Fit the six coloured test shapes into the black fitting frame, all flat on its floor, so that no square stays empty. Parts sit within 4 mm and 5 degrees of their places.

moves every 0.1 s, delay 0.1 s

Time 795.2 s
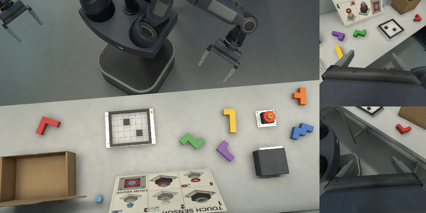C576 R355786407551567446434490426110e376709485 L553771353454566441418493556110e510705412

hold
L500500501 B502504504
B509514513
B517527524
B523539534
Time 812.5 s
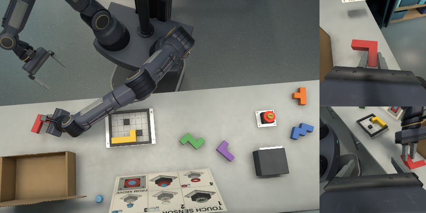C576 R390786354561567458451491413110e395709435 L374807312428566523531500595026e482747334

hold
R500501501 L501498502500499501500
R496508501501500499500 L501494508501497503500
R491518500501500498500 L503489515502493505500
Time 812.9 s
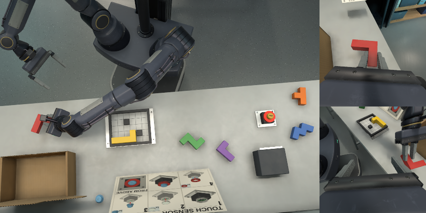C576 R389787354561567458451491413110e394709434 L373807313428565523530500595026e483746334

R485529500502500497500 L506483522504489506500
R481534501503500496500 L510480525505486507500
R481534501503501496500 L512481522505484507500
R484529501502501497500 L512483515505483506500
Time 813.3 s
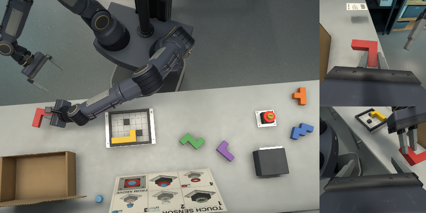C576 R382800354565565461451497413110e383715424 L376800322419557513513496599026e494734337

R488521500501500498500 L511485508505483505500
R492515500501500499500 L510487502505482504500
R496508501 L510491497505482503500
R500502501 L511493494505482502500
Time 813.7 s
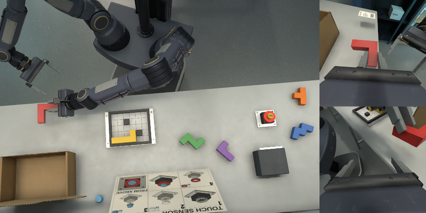C576 R377808354566564462450500413110e378719420 L380795324414551495487489599026e499727341

R501499500500500500500 L513494491504482502500
L515495489504481501500
L519498489504481500500
R501499501 L522499490503481500500e497483524
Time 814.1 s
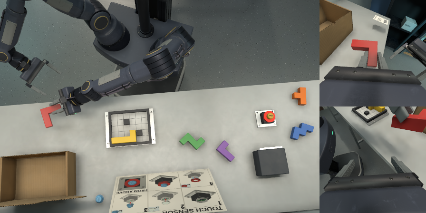C576 R377809354567564462450500413110e378719420 L385793320416550477465483592026e500723346

L526501489503481500500e497484526
L527502489503482499500e496486527
L531504490503481498500e496487527
L533504491502481497500e497488525
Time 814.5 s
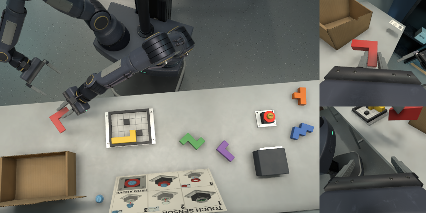C576 R377809354567564462450500413110e378719420 L395794316426552458441478578026e499716357

L536506492502481496500e498490522
L538507492502481496500e500492520
L539507493502481496500e500493516
L539507493501482496500e500495513
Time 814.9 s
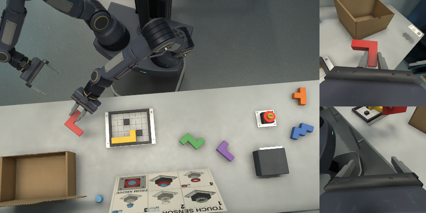C576 R377809354567564462450500413110e378719420 L411797311445557440419480555026e499711368

L538508493501482495500e499497509
L537508493501481494500
L535507493501481494500
L534508494501482494500
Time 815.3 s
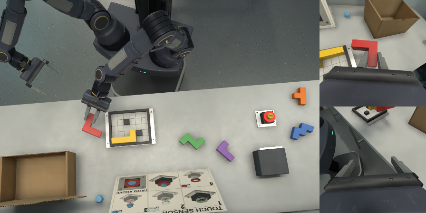C576 R377809354567564462450500413110e378719420 L427800308467562429406485530026e499710371

L533509495501482494500
L531509496501483493500
L528509497501484493500
L524509498501487494500
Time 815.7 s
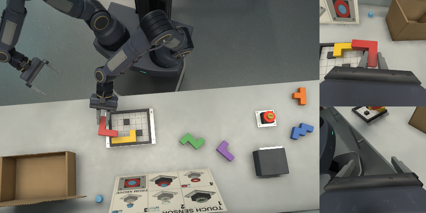C576 R377808354566564462450500413110e378719420 L439804306489565425401493508026e497710371

L519509500500490496500
L515509501500493497500
L508505501
hold
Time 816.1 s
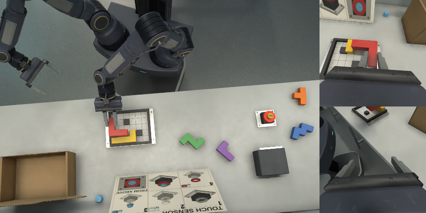C576 R377809354566564462450500413110e378719420 L447808306506565425400500492026e493712370

L502499501500499500500
L501499501
hold
hold
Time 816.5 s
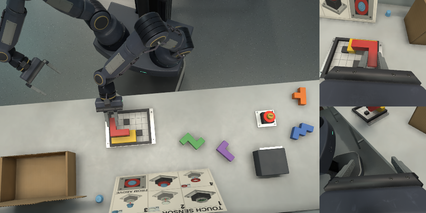C576 R377808354566564462450500413110e378719420 L447808306507566425400500491026e493712370

hold
R502499501
R503498501
hold
hold
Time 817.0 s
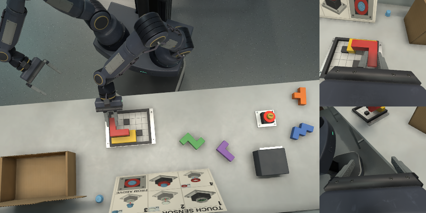C576 R377808354566564462450500413110e378718420 L447808306507566425400500491026e493712370

hold
L501502500
L501505501499501500500
L501508501
L501508501
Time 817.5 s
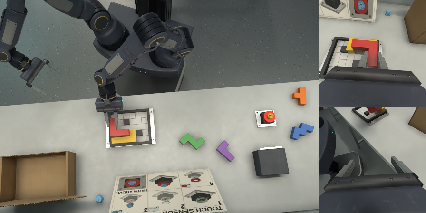C576 R377808354566564462450500413110e378718420 L447810306506565424400500492026e491713370

L501509500
L501510500
L501509501
L502509501
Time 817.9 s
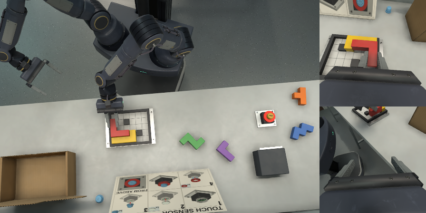C576 R377808354566564462450500413110e378718420 L447815306506565424400500492026e488715369

L501507501
L501505500
L501502501
hold
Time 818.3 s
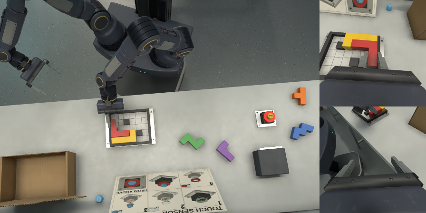C576 R377808354566564462450500413110e378718420 L447817306506565424400500492026e487716369

L501500501
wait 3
L501499500500500500515
L501499500500500500511
hold
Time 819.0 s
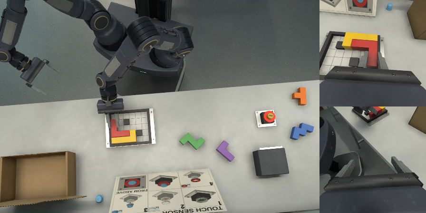C576 R377808354566564462450500413110e378718420 L447817306506565424400500492028e486716368

hold
hold
hold
R504498495500502500461 L502494504
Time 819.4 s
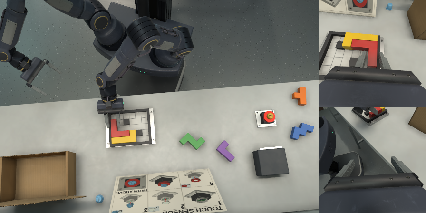C576 R377808354566564462450500413110e378718420 L447817306506565424400500492037e486716368

R508497485500505500500 L502483509
R515494473500509501500 L510473505500497500500
R519492463501512501500 L524468492501494500500
R522492458501514501500 L536471479502491501500
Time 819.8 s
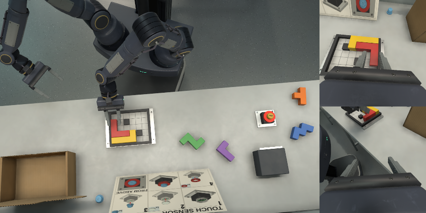C576 R381807346562565456442500418083e379718420 L450809307508565425401500489037e491713371

R523492456500515501500 L542476472502490501500
R522491456500515501500 L544482470502490500500
R521491456500515501500 L544484470501489500500
R521491456500516501500 L544486469501489501500
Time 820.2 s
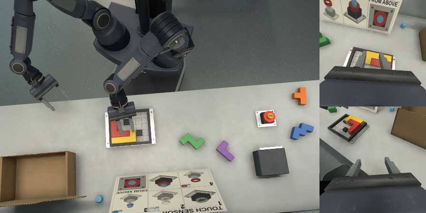C576 R391803324549566443424500435071e383716415 L470799293520568429404500473037e508709368

R522491457500516501500 L545488468501489501500
R521491459500514501500 L546489468502489501500
R518493464500512501500 L545490468502490500500
R513494472500510500500 L541491470501491500500
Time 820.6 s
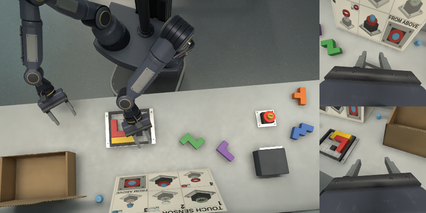C576 R400800307536567435413500451071e387715409 L488795280529570435409500459037e516709365

R511495479500508500500 L537492473501491501500
R506496487500505501500 L530494479501492501500
R503498495 L522495486500495500500e499502495
R501499499500501500500 L513496492500497500500
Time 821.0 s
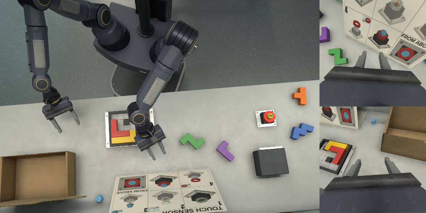C576 R403799301531567433409500458071e390715405 L501793270535571440414500449037e518710362

L505497497
hold
hold
hold
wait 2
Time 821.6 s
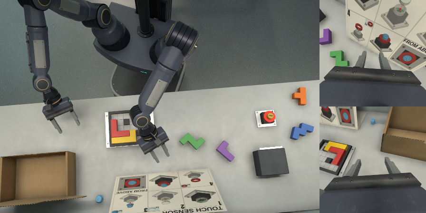C576 R403799301531567433409500458071e390715405 L503792269536571440415500448037e518710361

R499500502 L499500502
hold
L499500501
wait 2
B500501501
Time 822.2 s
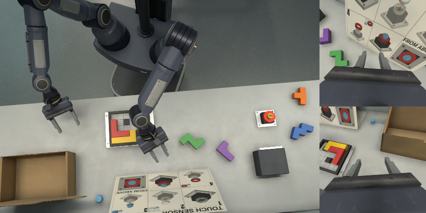C576 R403799301531567433409500458071e390715405 L502792269536571440415500448037e517710361

B497506507
B492517518
B485529531
B479539543
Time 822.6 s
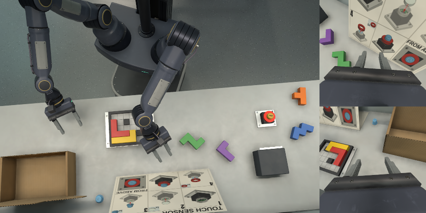C576 R411800299533567434411500455071e398715402 L512792271539571441416500445037e528710364

B474547552
B471552558
B469557563
B470555562
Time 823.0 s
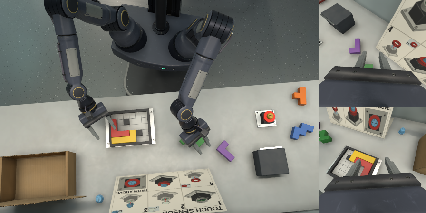C576 R456799295543567440419500442071e428715393 L560792283547571448426500432037e562710379

B471553559
B473549555
B478542546
B483532536
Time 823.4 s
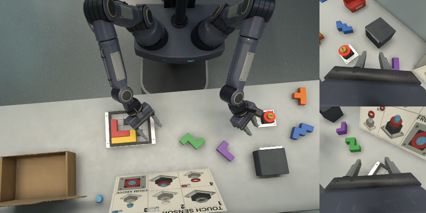C576 R498799297552567447428500430071e451715391 L603792301554571456437500422037e586710393

B489520522
B495509510
hold
hold
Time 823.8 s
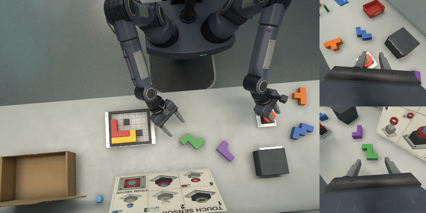C576 R519799301555567451434500425071e465715390 L623792312557571460443500418037e599710402

hold
hold
hold
hold
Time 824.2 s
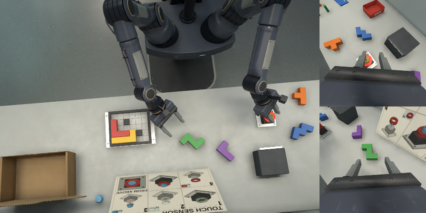C576 R518799301555567451434500425071e465715390 L622792312557571460443500418037e599710402

R505505498500501500500
R510511495500503500500
R515518492500504500500
R517523490500505500500
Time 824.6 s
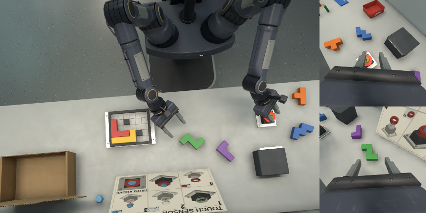C576 R521803299554567450432500427071e466717386 L622792312557571460443500418037e599710402

R518526488500504500500
R516526488500504500500
R512519492
R507512496
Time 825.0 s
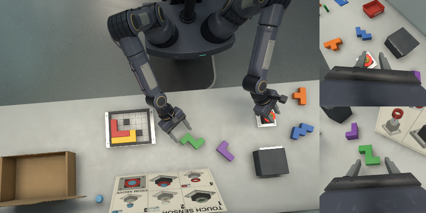C576 R528814294551568447428500431071e468723376 L622792312557571460443500418037e599710402

R504510497
R505511496
R504510496
R503507498
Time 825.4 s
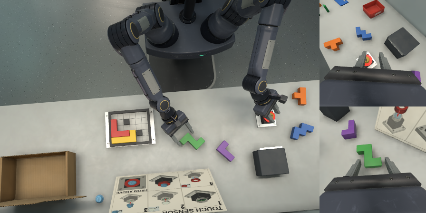C576 R530818292551567447428500431071e468726373 L622792312557571460443500418037e599710402

R501504500
hold
hold
R500499501500500500460
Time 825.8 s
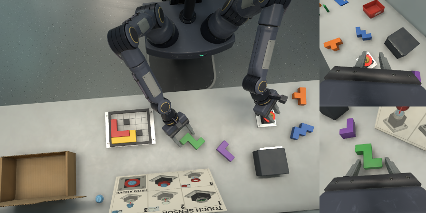C576 R531820291551567447428500431071e467728371 L622792312557571460443500418037e599710402

R500499501500500500460
R500499500500500500460
hold
R500499501500500500460
R500499501500500500490
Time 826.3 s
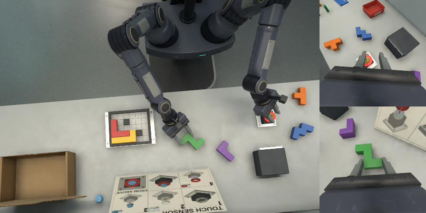C576 R531820291551568447428500431055e467728371 L622792312557571460443500418037e599710402

R500498501499500500490
R500493501499500500490
R500487501
R501479501
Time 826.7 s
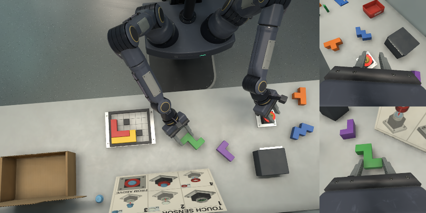C576 R530819291551567446427500431055e467728371 L622792312558571460443500418037e599710402

R500474501
R500475501
R500481501
R500490501
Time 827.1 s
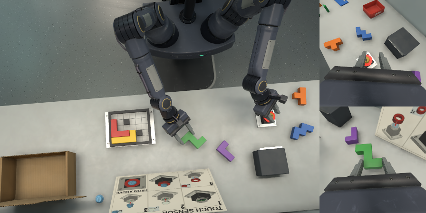C576 R531809291551567446428500431055e474720378 L622792312558571460443500418037e599710402

hold
hold
R488498504500503500500 L513502499500497500534
R475497508500506500500 L527504497500494500500
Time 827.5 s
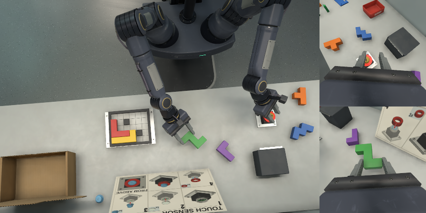C576 R530808291551567446427500431055e474720379 L622792312558571460443500418037e599710402

R462494512500509500500 L541507495500491501500
R454494515500511500500 L549510493500490501500
R450493516500512500500 L554514492501489501500
R449494516500512500500 L552517493501489501500
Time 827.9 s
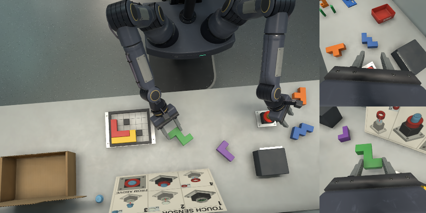C576 R511805297541567438417500444055e465715389 L644797308562573470457500410062e603716394

R449495516500512500500 L544519494500491501500
R450495517501512500500 L535520494499494500500
R448495517500512500500 L525518495500497500500
R449496516500512500500 L515514497500498500500
